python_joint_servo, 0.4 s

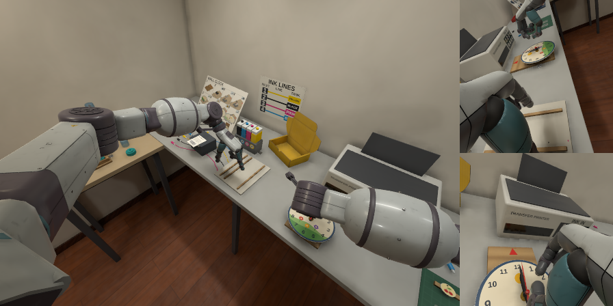R joints 83 38 -97 116 30 -104 136, 623 -120 100, 18 4 -98, 61 -79 8, 2, tips 24 42 133, 27 75 136, 8 54 92. L joints 88 45 -90 68 123 -70 -78, 732 278 103, -13 0 -99, 2 100 0, 76, tips 21 7 153, 21 -123 155, 9 -55 93. Torso joints 534. Base. Camera 150 33 719, 69 29 -66, 39 -92 0
right.servo_j([1.450, 0.655, -1.689, 2.032, 0.523, -1.810, 2.372])
right.gripper.move(0.002)
right.move_thumb(0.024, 0.042, 0.133)
right.move_index(0.027, 0.075, 0.136)
right.move_middle(0.008, 0.054, 0.092)
left.servo_j([1.536, 0.791, -1.575, 1.179, 2.147, -1.227, -1.367])
left.gripper.move(0.076)
left.move_thumb(0.021, 0.007, 0.153)
left.move_index(0.021, -0.123, 0.155)
left.move_middle(0.009, -0.055, 0.093)
torso.move(0.534)
base.move(0.000, 0.000, 0.000)

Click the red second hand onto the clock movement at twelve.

right.servo_j([1.540, 0.562, -1.619, 2.015, 0.642, -1.910, 2.346])
left.servo_j([1.538, 0.792, -1.574, 1.180, 2.147, -1.227, -1.366])
left.move_index(0.021, -0.123, 0.154)
left.move_middle(0.009, -0.055, 0.092)
